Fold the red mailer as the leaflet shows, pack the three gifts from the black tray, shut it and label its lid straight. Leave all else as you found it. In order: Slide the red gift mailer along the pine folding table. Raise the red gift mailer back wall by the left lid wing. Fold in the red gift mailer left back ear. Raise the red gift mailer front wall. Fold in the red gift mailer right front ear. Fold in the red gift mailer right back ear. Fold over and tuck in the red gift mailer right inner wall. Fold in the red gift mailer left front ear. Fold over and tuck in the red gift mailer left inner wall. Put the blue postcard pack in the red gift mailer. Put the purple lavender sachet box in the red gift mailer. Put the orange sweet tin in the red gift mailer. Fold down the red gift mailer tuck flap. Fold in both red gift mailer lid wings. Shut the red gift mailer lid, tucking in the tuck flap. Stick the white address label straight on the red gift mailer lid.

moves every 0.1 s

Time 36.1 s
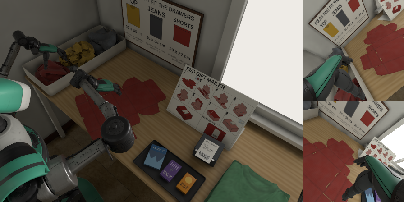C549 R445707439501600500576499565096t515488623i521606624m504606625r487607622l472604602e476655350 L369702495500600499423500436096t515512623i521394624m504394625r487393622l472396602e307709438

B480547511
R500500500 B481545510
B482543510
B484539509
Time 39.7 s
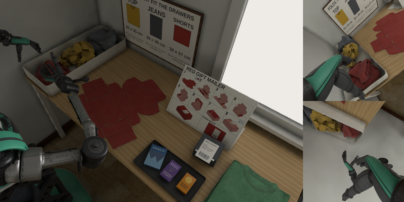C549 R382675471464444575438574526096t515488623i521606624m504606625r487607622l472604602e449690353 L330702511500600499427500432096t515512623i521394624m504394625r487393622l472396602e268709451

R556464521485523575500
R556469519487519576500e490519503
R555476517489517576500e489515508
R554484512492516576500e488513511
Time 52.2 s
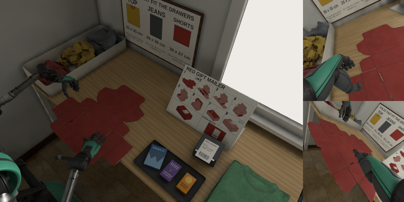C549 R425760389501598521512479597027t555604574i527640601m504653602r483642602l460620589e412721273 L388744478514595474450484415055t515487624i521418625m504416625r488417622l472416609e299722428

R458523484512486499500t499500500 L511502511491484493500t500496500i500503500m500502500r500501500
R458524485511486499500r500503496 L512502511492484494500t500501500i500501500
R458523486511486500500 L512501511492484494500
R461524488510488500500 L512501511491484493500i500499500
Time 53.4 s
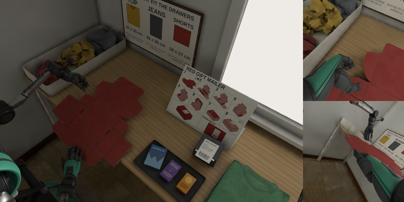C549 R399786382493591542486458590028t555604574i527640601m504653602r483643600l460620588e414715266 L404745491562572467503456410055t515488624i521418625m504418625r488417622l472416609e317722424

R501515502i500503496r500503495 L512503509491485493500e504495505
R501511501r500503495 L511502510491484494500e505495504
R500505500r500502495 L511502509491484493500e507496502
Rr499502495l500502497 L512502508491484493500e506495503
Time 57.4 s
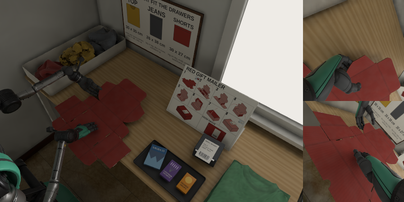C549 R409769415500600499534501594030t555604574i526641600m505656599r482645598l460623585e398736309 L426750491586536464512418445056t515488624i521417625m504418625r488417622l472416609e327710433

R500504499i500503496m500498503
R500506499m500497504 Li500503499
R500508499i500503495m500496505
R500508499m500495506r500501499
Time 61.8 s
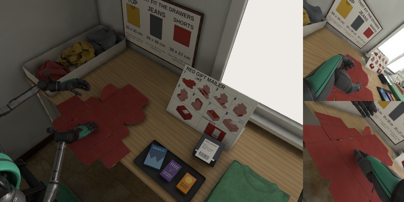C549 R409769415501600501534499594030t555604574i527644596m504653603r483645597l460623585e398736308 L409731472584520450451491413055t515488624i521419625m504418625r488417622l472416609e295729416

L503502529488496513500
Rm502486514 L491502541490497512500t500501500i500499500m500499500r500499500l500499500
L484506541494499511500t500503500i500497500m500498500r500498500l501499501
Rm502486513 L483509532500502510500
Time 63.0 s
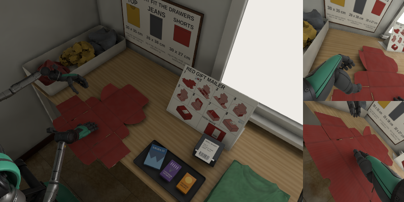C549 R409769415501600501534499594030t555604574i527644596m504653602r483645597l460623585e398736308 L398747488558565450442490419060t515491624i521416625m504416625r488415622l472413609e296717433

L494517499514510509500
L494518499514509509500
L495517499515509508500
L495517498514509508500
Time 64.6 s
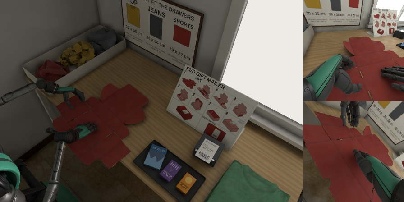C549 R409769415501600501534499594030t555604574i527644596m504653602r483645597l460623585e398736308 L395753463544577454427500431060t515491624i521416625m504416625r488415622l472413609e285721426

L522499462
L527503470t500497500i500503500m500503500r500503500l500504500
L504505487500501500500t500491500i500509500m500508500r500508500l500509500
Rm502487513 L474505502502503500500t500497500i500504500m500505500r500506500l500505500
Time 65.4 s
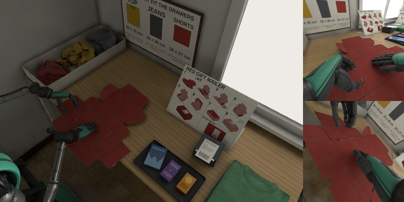C549 R409769415501600501534499594030t555604574i527644596m504654602r483645597l460623585e398736308 L388753455538583460418511445041t515481624i521425625m504425625r488426622l472424609e275720423

L490490501512515500500t500494500m500501500
Rm501486512 L496490502510515501500t502477495i499511498m500505499
L501489502510515501500t500497500i500501500m500501500
L502488503510516501500t499506501i500498501m500501500
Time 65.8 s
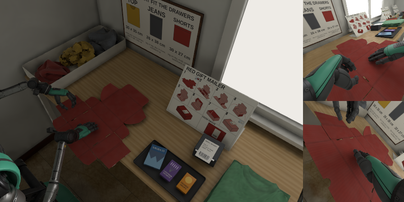C549 R409769415501600501534499594030t555604574i527644596m504653601r483645597l460623585e398736308 L386749456529589466408517466025t516470623i521431625m504428625r488427622l472425609e274716427

L503488503510516501500
Rm502487513 L504487503510516500500
L505488502510515500500
L506489502510515501500
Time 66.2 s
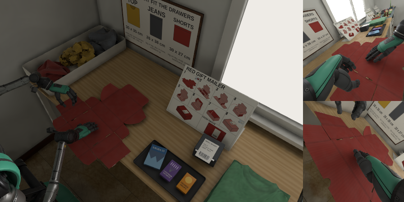C549 R409769415501600501534499594030t555604574i527644596m504654601r483645597l460623585e398736308 L387744457522594474402520490035t515478624i521428626m504428625r488427622l472425609e278714432

Rm502486514 L507490503510515501500
L508491504510516501500
L508493504508517501500
L509494504506517501500
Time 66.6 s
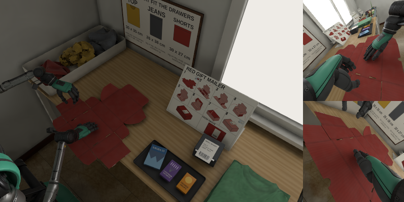C549 R409769415501600501534499594030t555604574i527644596m504653602r483645597l460623585e398736308 L390741458515597482403518515035t515478624i521428626m504428625r488427622l472425609e285712436

Rm501486513 L510495505505518501500
L511497505504518501500
L511498506504518502500
L512499505503518502500
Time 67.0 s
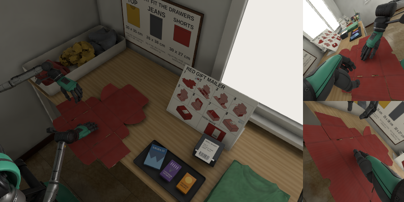C549 R409769415501600501534499594030t555604574i527644596m504653602r483645597l460623585e398736308 L394740461509598485410514541035t515478624i521428626m504428625r488427622l472425609e296709440

L513499505504518502500
L513499505504518502500
L513499505504518502500
L513499505504518502500
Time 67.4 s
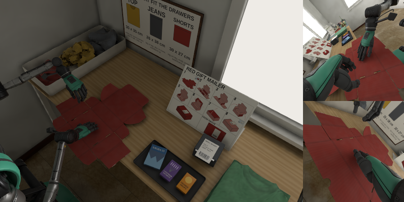C549 R409769415501600501534499594030t555604574i527644596m504653602r483645597l460623585e398736308 L399739463503599488423509563035t515478624i521428626m504428625r488427622l472425609e310704443

L512500505504518501500
L511500505503517501500
L508500503502511501500
hold
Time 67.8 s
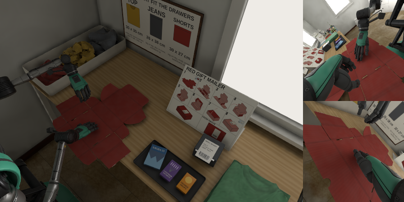C549 R409769415501600501534499594030t555604574i527644596m504653602r483645597l460623585e398736308 L403739464499600492437506578035t515478624i521428626m504428625r488427622l472425609e322698443

hold
Rm502487512
hold
Rm502487512
L500508501t500495500i500505500m500504500r500505500l500505500
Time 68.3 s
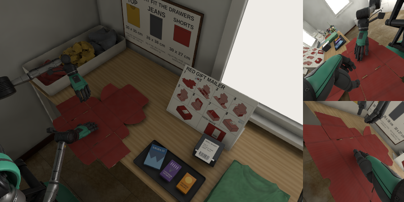C549 R409769415501600501534499594030t555604574i527644596m505653602r483645597l460623585e398736308 L402739464499600492437506577035t515478624i521428626m504428625r488427622l472425609e322698443

L501523502500500501500
L501531502m500505500l500505500
L501526501t501493499i500505499m500501500l500502500
L500520500t500499500i500501500m500501500
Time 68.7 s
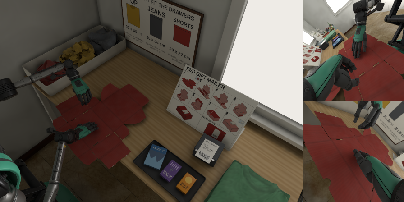C549 R409769415501600501534499594030t555604574i527644596m505653602r483645597l460623585e398736308 L403749465498600492437505577024t515473624i521434625m504433625r488432622l472431609e324700441

L500518500i500499500
L500515500
Rm501487513
hold
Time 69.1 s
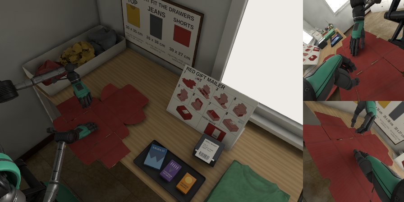C549 R409769415501600501534499594030t555604574i527644596m505653602r483645597l460623585e398736308 L402754465498600492437505577025t515473624i521433625m504433625r488432622l472431609e325701440

hold
Lt500495500i500505500m500504500r500505500l500505500
hold
Lt500495500i500506500m500505500r500505500l500505500
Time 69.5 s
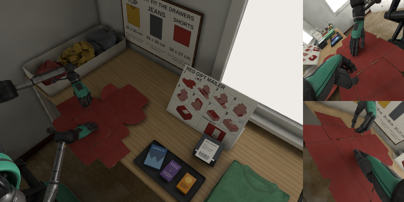C549 R409769415501600501534499594030t555604574i527644596m504654602r483645597l460623585e398736308 L402754465498600492437505577017t515469624i521437626m504436625r488437622l472435609e325701440

Lt500495500i500506500m500505500r500505500l500505500
Lt500496500i500506500m500505500r500505500l500505500
Lt500496500i500506500m500505500r500505500l500505500
Lt500495500i500506500m500505500r500505500l501505500
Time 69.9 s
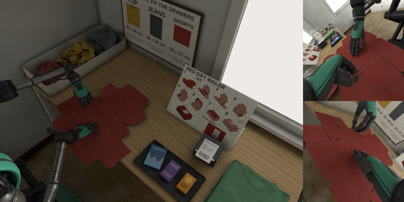C549 R409769415501600501534499594030t555604574i527644596m504654602r483645597l460623585e398736308 L402754465498600492437505577005t515464625i521444626m504442625r488443622l472441609e325701440

Lt500495500i500506500m500505500r500505500l501505500
Lt500495500m500505500r500505500l500505500
Lm500502500r500504500
Rm501486512 L502502497503498499500t501488496i499507497m500503499l500502500
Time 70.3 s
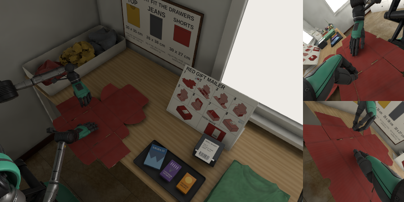C549 R409769415501600501534499594030t555604574i527644596m504654602r483645597l460623585e398736308 L402754465498600492437505577000t515459625i521448626m504447625r488449622l472447609e325701440

L503504488508495496500t503474488i498515493m500507497
L502506483513491494500t504470485i498518492m500508496e460522499
Rm501485513 L501506484514488494500t504480491i500514495m500504498e458519498
Rm501487513 L501507487513487494500t503490496i502509497m500501499
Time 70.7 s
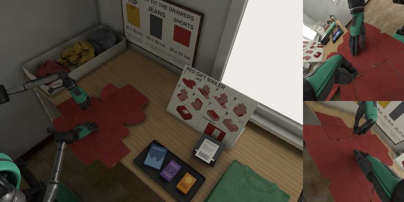C549 R409769415501600501534499594030t555604574i527644596m504653601r483645597l460623585e398736308 L404757459505599510427497568000t514455623i520448626m504449625r488449622l472447609e312708440

L501508489512486493500t501500499i501503498m500499500
L502509490512486492500t501501499i501502499
Rm502486514 L502510491511486492500
L502513491510486491500t501497499i500499500
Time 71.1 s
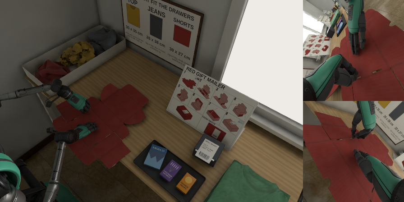C549 R409769415501600501534499594030t555604574i527644596m504654602r483645597l460623585e398737308 L405760456511595528414495551000t513460623i521451625m504448624r488449622l472447609e300714437

L502516492510487489500
L502514494508490491500
L501508497504495495500
hold
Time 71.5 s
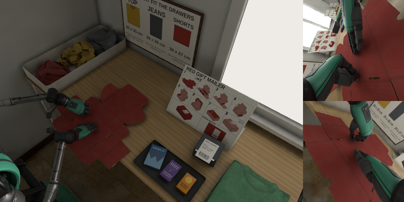C549 R409769415501600501534499594030t555604574i527644596m504654602r483645597l460623585e398736308 L405763454518590539408501540000t512461624i521454624m504448624r488449622l472447609e294718432

Li501496501
Rm502486513 Lt502495498i501495501
L500507501
L499509500t502495498i501495501
hold
L499510501t501495498i502494501
hold
Rm501486513 Lt501496499i502493502
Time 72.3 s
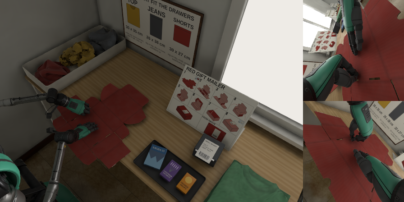C549 R409769415501600501534499594030t555604574i527644596m505654602r483645597l460623585e398737308 L406763454518590539408501540000t512462623i521455624m504448624r488449622l472447609e294718432

hold
L498498501t501498499i502491502m500499500r500498500l500499500
L499476504t501505500i502484504m500493501r500492500l499493500
L501465507498497500500t501513500i502479503m500487501r500487500l499490500
L501471509494491498500t501515501i501481501m500486501r500490499l500487500
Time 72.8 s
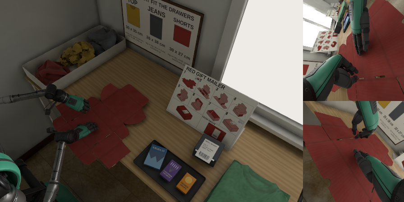C549 R409769415501600501534499594030t555604574i527644596m504653602r483645597l460623585e398737308 L405755456517591538408501539010t513467623i523442628m504442625r488442622l472441609e294716434

L501487509490487497500t501510501i499488499r500490500
L502492510488485496500t501503501i499495499r500494500l501493500
L502494512488484496500t501500500i499499499
L502495513489484496500
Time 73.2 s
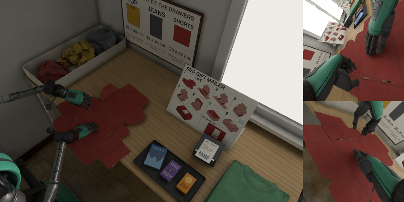C549 R409769415501600501534499594030t555604574i527644596m504653602r483645597l460623585e398737308 L406751459515595527402510519029t514476624i522431626m504432626r488432622l473431609e294717433

L502495513489485497500t501499500
L501495513489485496500
L501495514489484496500i499501500
L501496514489484496500
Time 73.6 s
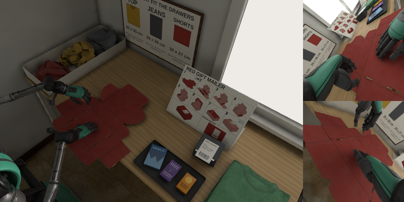C549 R409769415501600501534499594030t555604574i527644596m504653602r483645597l460623585e398737308 L406749464516598515402517495028t515475624i522432626m504432626r488432621l473430609e296719432

L502495513489485496500t500499500
L501495513489485496500
L501496514489485497500
L501496514489484497500
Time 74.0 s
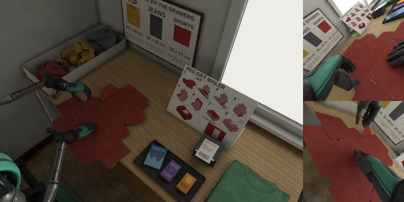C549 R409769415501600501534499594030t555604574i527644596m504653602r483645597l460623585e398737308 L406747469519598503406519471026t515474624i521432626m504432626r488432621l473430609e298720430

Rm502487512 L501495513489484496500
L501496513489484496500
L501496513489485496500
L501495513489485496500
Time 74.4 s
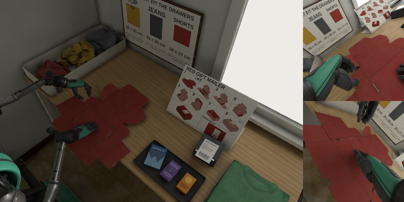C549 R409769415501600501534499594030t555604574i527644596m505653602r483645597l460623585e398737308 L407745474526596492417518447026t515474624i521432626m504432626r488432621l473430609e300721429

L501495512489485496500
L500496513489484496500
L501496513489484496500
L501496513489484497500
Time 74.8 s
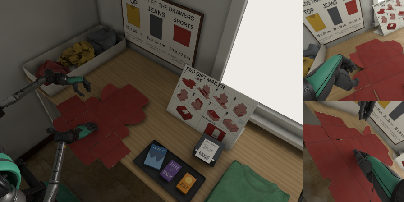C549 R409769415501600501534499594030t555604574i527644596m505653602r483645597l460623585e398737308 L407743478534593484432512428026t515474624i521432626m504432626r488432621l473430609e303722427

Rm501487513 L501496513489485497500
L500496513489485496500
L500496513489484496500
L501497512489484496500
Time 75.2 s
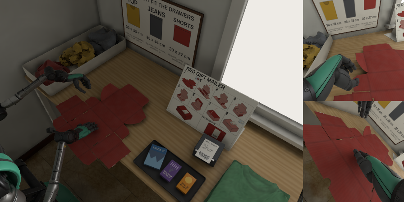C549 R409769415501600501534499594030t555604574i527644596m504654602r483645597l460623585e398737308 L408741483543587478450503414026t515474624i521432626m504432626r488432621l473430609e307723426

L501497512489485496500
L502498511488485496500
L502499511488484497500
L503501510489484497500
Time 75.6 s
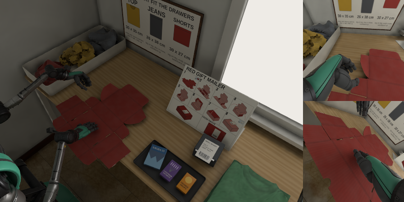C549 R409769415501600501534499594030t555604574i527644596m504654602r483645597l460623585e398737308 L409740487554580474470490405026t515474624i521432626m504432626r488432621l473430609e311723425

L504502509489485496500
L505504508489485496500
L505505508489484496500
L506507507489484497500e506497501
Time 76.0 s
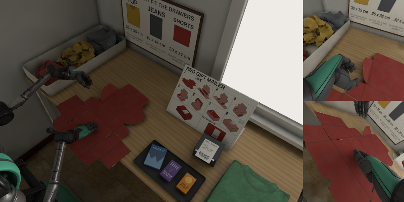C549 R409769415501600501534499594030t555604574i527644596m504654602r483645597l460623585e398737308 L411740491564573475490476404026t515474624i521432626m504432626r488432621l473430609e316723423

Rm501486512 L506507506489485497500e504495504
L506508507489485496500e505496503
L507509505489484496500e505496503
Rm501486513 L508509505489484496500e505495504
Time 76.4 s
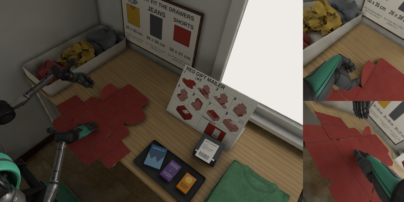C549 R409769415501600501534499594030t555604574i527644596m504653601r483645597l460623585e398736308 L414744493573565479509460409026t515474624i521432626m504432626r488432621l473430609e318721424

Rm501487513 L508508505489485496500e504494507
L508509505488485496500e506494506
Rm501486513 L507509505488484497500e505494506
L508508504489484496500e507493505
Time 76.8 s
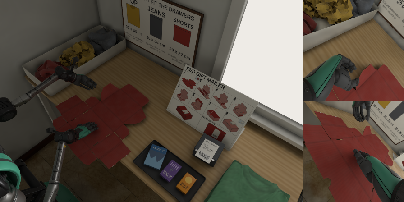C549 R409769415501600501534499594030t555604574i527644596m504653602r483645597l460623585e398737308 L417746496580558486526445420026t515474624i521432626m504432626r488432621l473430609e321719427

L509510503490485497500t500499500i500503499m500502499r500502500l500502500e507493505
Rm502486514 L511509502490487497500t501492499i500506499m501503499e508491505
Rm502486514 L514511502493490498500t500499500i500502500m500501500e510490506
Rm502486514 L519513502t501492498i500504499m500503499e514487507
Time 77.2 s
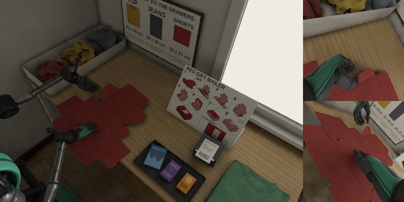C549 R409769415501600501534499594030t555604574i527644596m504653602r483645597l460623585e398736308 L421750497584553494537434434019t515469624i521437625m504435625r488434621l473432609e324715429

L523515501500498501500t500502500i500498500m500500501e519486504
Rm501486513 L524515500501499502500t500502501e523485501
Rm501487512 L519512499
L510506499501500501500
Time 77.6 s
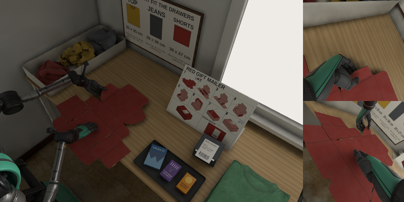C549 R409769415501600501534499594030t555604574i527644596m505653602r483645597l460623585e398737308 L430756497584555496539435435021t515471624i521435625m504434626r488434621l473432609e332710430

Rm501487512 Lm500500499
hold
Lt500494500i500504501m500506500r500505500l500505500
L500501501i500504500m500505500
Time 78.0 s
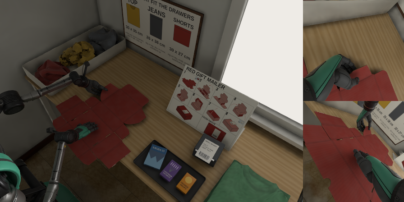C549 R409769415501600501534499594030t555604574i527644596m504653602r483645597l460623585e398736308 L431756497584555496539436434020t515470625i521435625m504436625r488435622l473433609e333709430

Lt500495500i500505500m500505500r500505500l500505500
Lt500495500i500506500m500506500r500505500l500505500
Lt500495500i500505500r500505500l500505500
Lt500495500i500506500m500505500r500505500l500505500
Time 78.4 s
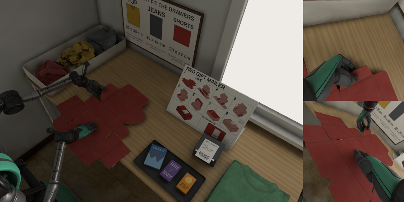C549 R409769415501600501534499594030t555604574i527644596m504653602r483645597l460623585e398736308 L431756497584555496539436434005t515463625i521442626m504444626r488442622l472440609e333709430

Lt500495500i500506500m500506500r500505500l500505500
Lt500499500i500503500m500503500r500505500l500506500
Lt501488495i499507497m500502498r500506500l500505500
Lt502477489i499512494m500503497r500504500
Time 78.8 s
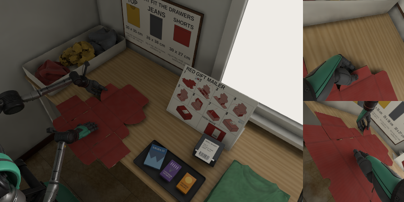C549 R409769415501600501534499594030t555604574i527644596m504653602r483645597l460623585e398736308 L431756497584555496539436434000t516461625i521445626m504448625r487448622l472447609e333709430

Lt503469484i499516492m501506496
Lt503472486i499517492
L498499501500500498500i498518492m501508496r500501500l500501500
L494496501500501494500
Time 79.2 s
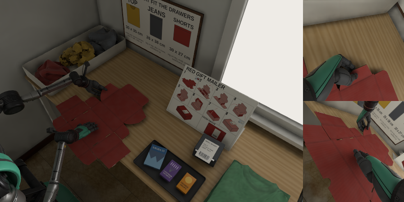C549 R409769415501600501534499594030t555604574i527644596m504653602r483645597l460623585e398736308 L431756497584554496539435434000t516458623i520444626m505447625r487450622l472448609e332710430

L491494501500502491500t502474487r500502499
L489492500500503489500i502518492r501505497
L489492500500503489500
L489492500501503489500
